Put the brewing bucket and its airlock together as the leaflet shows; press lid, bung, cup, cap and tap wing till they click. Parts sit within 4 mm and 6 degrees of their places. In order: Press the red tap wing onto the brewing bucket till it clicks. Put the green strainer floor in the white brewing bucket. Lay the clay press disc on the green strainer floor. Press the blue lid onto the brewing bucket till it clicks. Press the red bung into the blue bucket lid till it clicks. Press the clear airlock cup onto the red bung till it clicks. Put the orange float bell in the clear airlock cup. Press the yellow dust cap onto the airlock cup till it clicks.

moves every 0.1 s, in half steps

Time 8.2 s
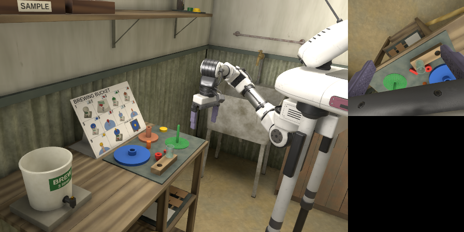C524 R540619502500600500424500435110e585586575

hold
R500494500
R500482500e500482500
R500466500e500464500
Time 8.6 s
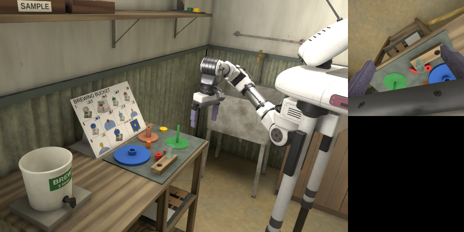C524 R540617502500600500424500435110e585585575

R500454500e500454500
R500446500e500452497
R500450500e500454497
R500456500e500458500
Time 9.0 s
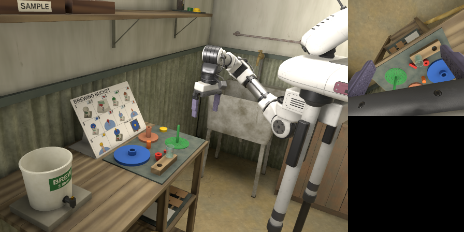C524 R540606502500600500424500435110e585575575

R500460500e500460500
R500464500e500462500
R500476500e500468503
hold
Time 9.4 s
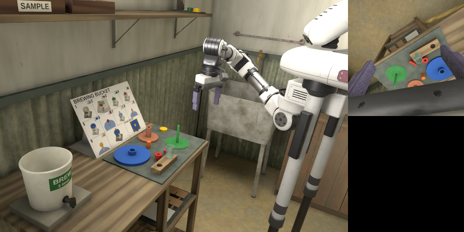C524 R540599501500600501424500435110e585567575

hold
hold
hold
hold
hold
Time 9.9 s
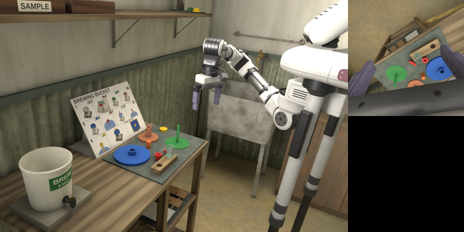C524 R540599502500600500424500435110e585566575

B501504503
B503510506
B505515510
B507520513
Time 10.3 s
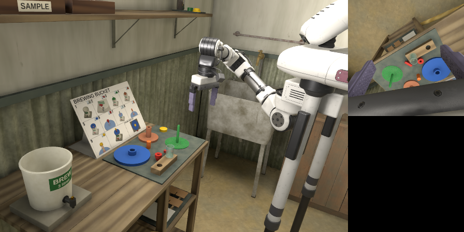C524 R534599497500600500425500434110e579566573

B508525516
B509530519
B510534522
B511537524
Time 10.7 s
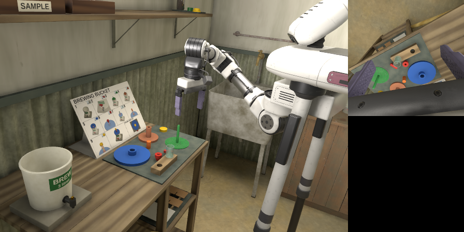C524 R520599483500600500429500429110e562566562

B512539525
B513541526
B513543527
B513543528
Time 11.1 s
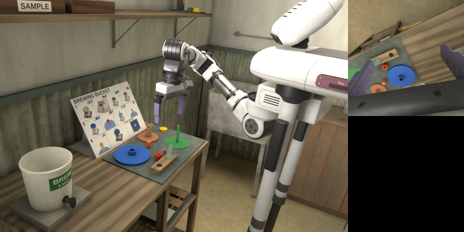C524 R502599464500600500435500424110e537566546

B513543528
B513542528
B512541526
B512538524
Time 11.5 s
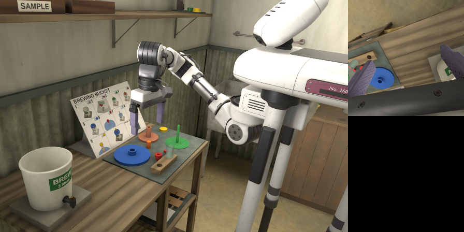C524 R485599442500600500442500419110e514566527

B511535522
B510531521
B508527518
B507523515
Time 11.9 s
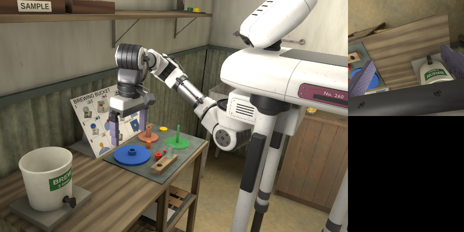C524 R474599426500600500446500416110e497566511

B506518511
B504512508
B502506504
hold
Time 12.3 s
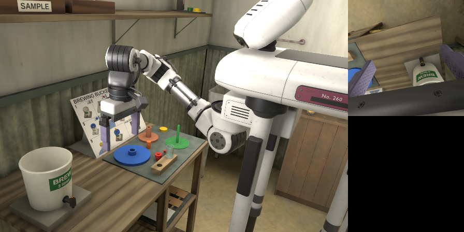C524 R471599420500600500448500414110e490566504

hold
hold
hold
hold
R507502523498504499500
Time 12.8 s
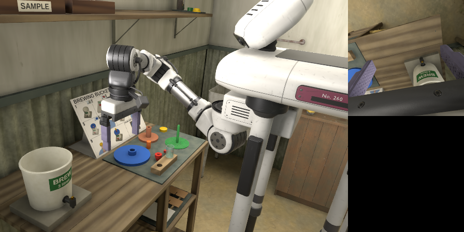C524 R471599420499600500448500415110e490566505

R515506548498510499500
R523516574498516496500
R529524589497520495500
R531528596495522493500
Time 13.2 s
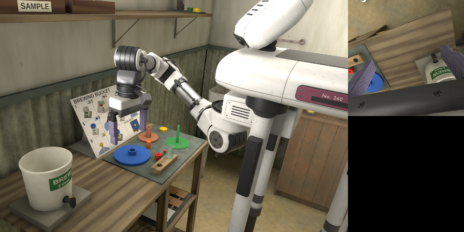C524 R474601432501600499441500419110e499572518

R531532599495522493460e582546580
R530534598497522495500e605522574
R529534595497522495500e617516565
R530534593495522493500e624510553
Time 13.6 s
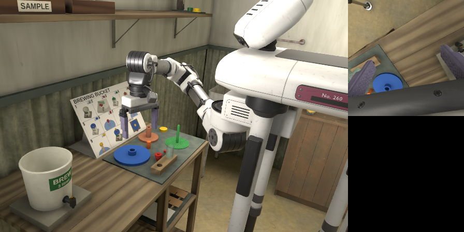C524 R481608453504600495428499430110e520579534

R529538595495522493500e623518544
R526538595495522496500e627514533
R528538594495522496500e619524524
R528538594495522496500e617518511
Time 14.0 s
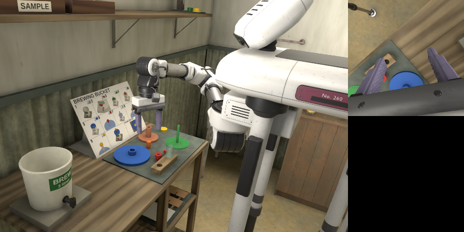C524 R488618476507599489416500445070e547583542

R528540594495520496500e613516503
R528540594495522496500e601524499
R526542592495522496500e593518492
R526544592494522498500e586510485
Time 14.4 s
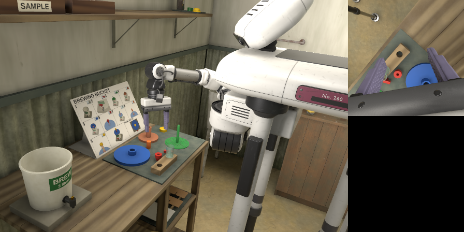C524 R493627496508598483409500459070e570588542

R527542591494522498500e575522486
R526544590494522498500e563534489
R525546591494522498500
R525548591494522498500
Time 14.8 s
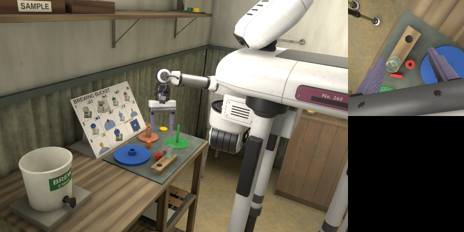C524 R499636516506597476403500475070e584594540

R526548590494522498500
R524550588496522499500
R524554586496522499500
R525558584493522499500
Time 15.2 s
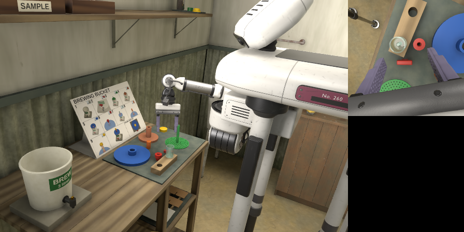C524 R504646533503596472401500489070e591602538

R523562580493522499500
R519566566496520499500
R514568547497518500500
R507556521499512502500
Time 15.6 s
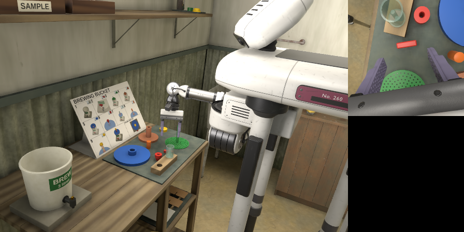C524 R509659548499594466400500505070e594611536

R502540501
R499520494500502500500
hold
R498500499
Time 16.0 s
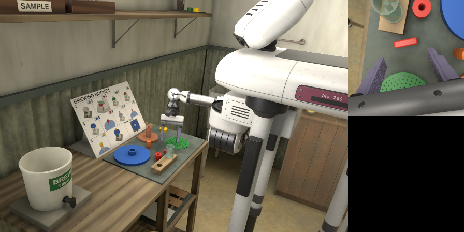C524 R509667549497594466400500509070e595614536

hold
R500502497
R500512484
R497524472500502500500
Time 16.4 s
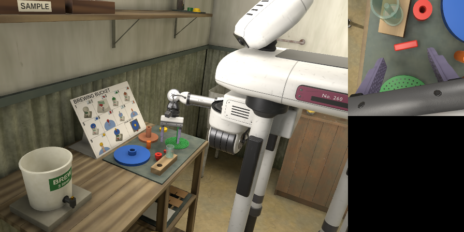C524 R509668548497594466400500509070e595614536

R495536471
R496542476
R498534483
R499524492500500500460
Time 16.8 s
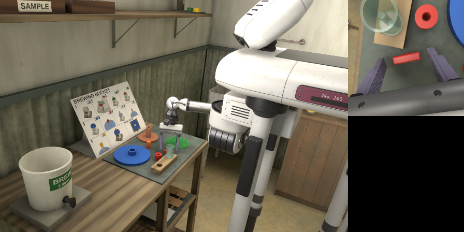C524 R508676543496594466400500510070e596618535

R498512496500502500460
R500506497500500500460
R500502500500500500460
R500500500500500500460
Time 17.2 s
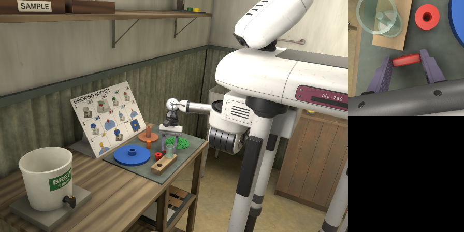C524 R508677542496594466401500510047e596619534

R500500500500500500490
R500500500500500500490
R500500500500500500490
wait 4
R500476500500504500500
R498448499500508500500
R493422492500520500500
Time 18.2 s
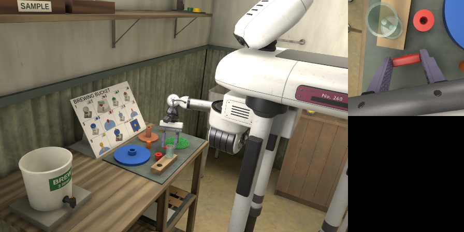C524 R508670542495594466401500515047e597617535

R487406484500530500500
R478402473500534500500
R470406458498536499500
R460418445498536499500
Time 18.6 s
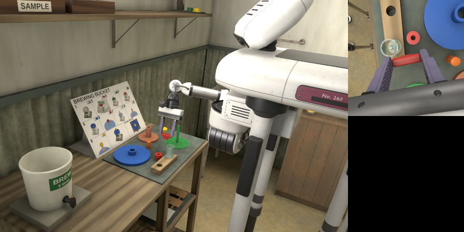C524 R503650535487594469408500540047e598607534

R453428437500536500500
R449440429499536502500e483450505
R444450422497536500500
R441460420497536500500
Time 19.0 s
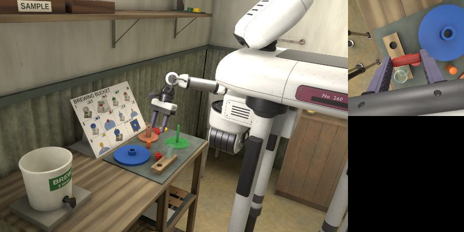C524 R491637519479594474422500563047e594596536

R441470417500536500500
R439476416500536500500
R439482413499536502500
R438488415499538502500
